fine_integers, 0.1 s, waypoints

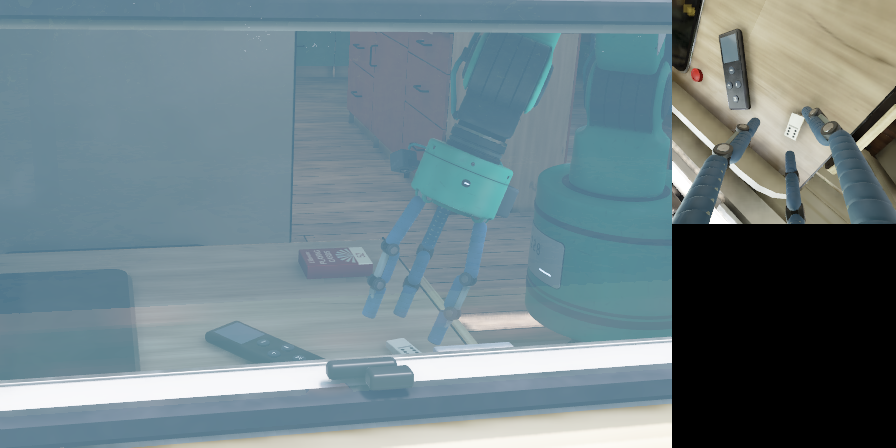R 632 640 49, 37 9 -93, -25 -95 -19, 75. Camera 960 1654 519, -22 -92 -32, -97 22 4
63236,63998,4913,-29192,4330,-5341,7534

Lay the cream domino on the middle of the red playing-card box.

64063,64159,2923,-29161,4329,-5370,7535
